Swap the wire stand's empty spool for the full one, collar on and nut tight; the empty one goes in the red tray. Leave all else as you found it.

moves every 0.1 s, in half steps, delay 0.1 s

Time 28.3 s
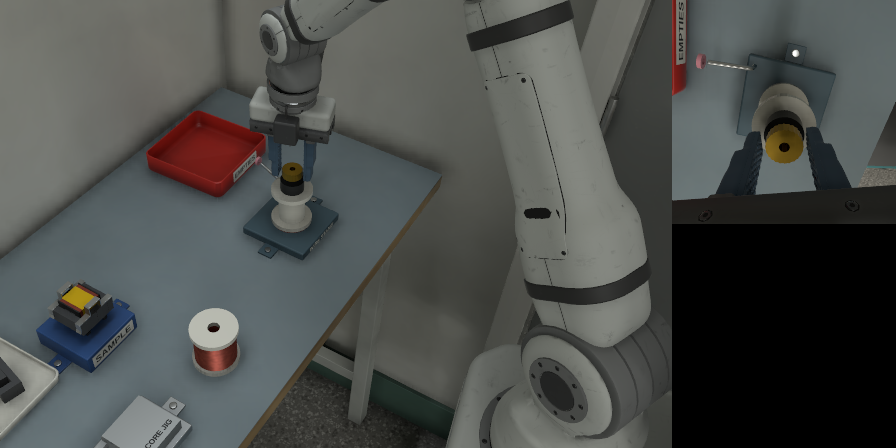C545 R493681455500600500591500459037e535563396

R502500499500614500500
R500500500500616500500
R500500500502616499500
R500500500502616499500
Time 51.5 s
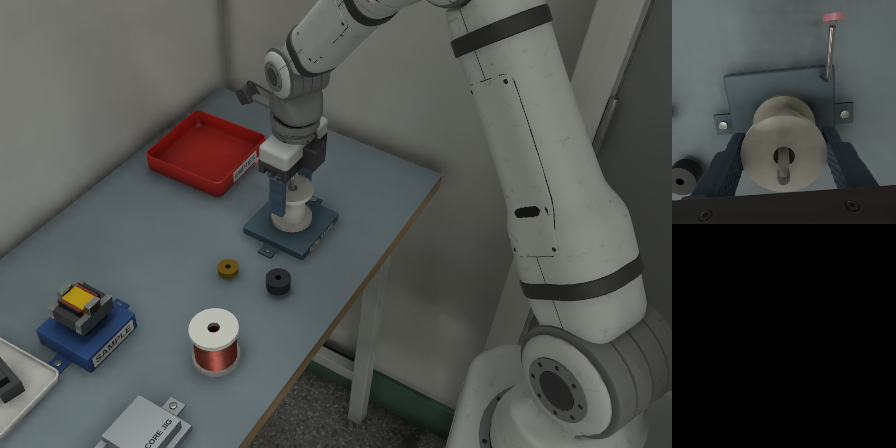C545 R493694455497600502551500586062e532568401

R500478500
R500458500
R502438499
R502422499
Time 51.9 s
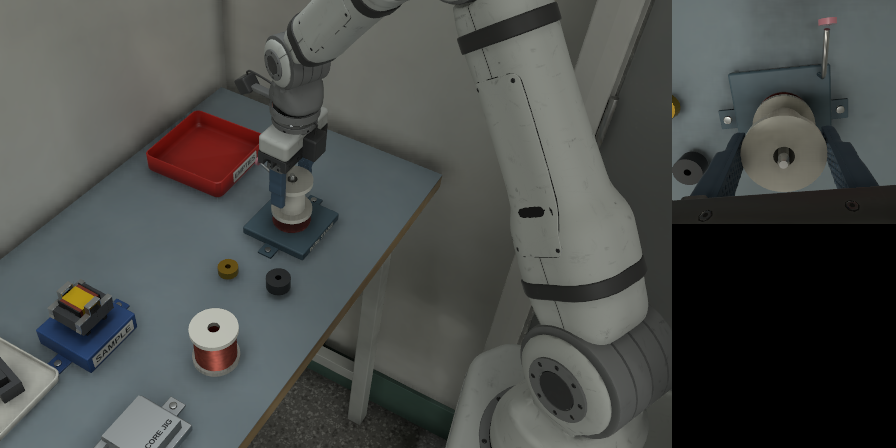C545 R493688455497600502551500586062e533566399

R500406500500500500504
R500414500
R500438500
R485458514498502501500
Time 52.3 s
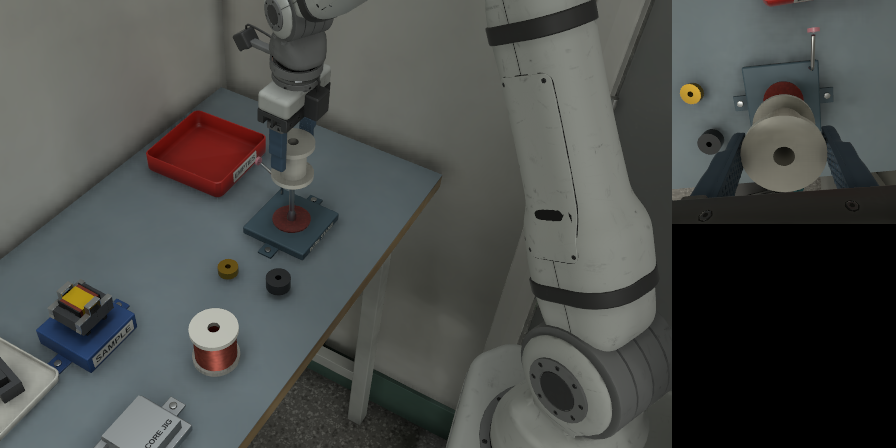C545 R493669455497600502551499586062e539559390

R461460540
R438466563500504500500
R426482575
R422498580500504500500
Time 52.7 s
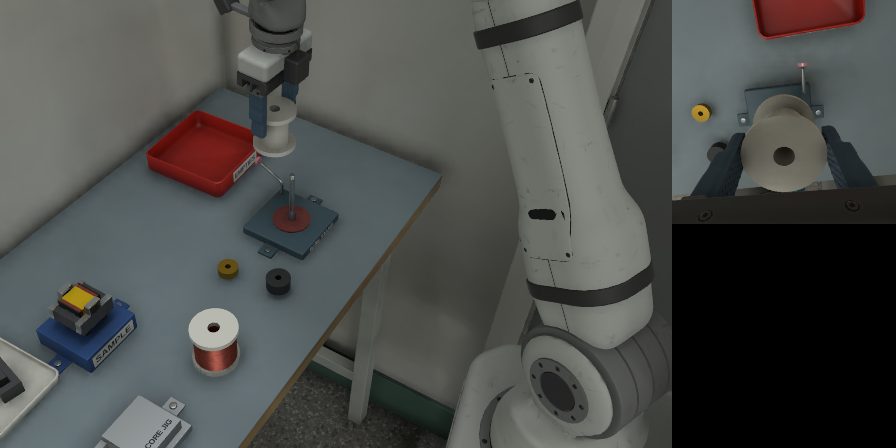C545 R482663466497600502553500585062e533565397

R420504581500504500500
R422510580501504502500
R424520579503504501500
R431538572
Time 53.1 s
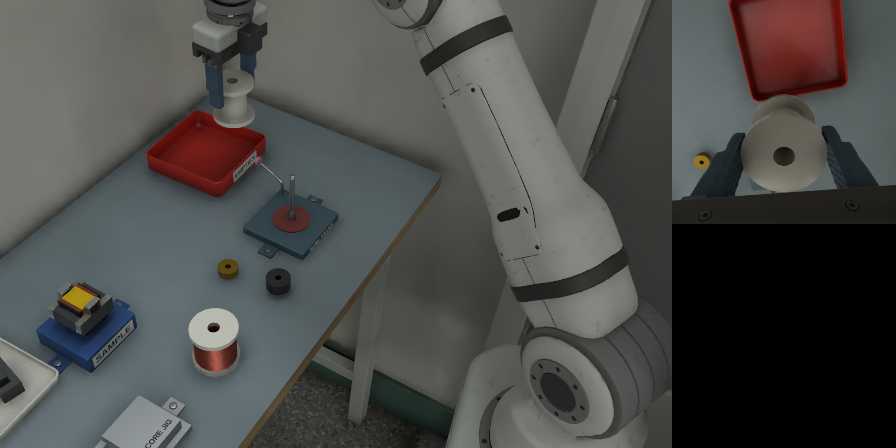C545 R467664481497600501555500583062e525577407

R442558558501502502500
R461564540501504502500
R482558520
R492538507
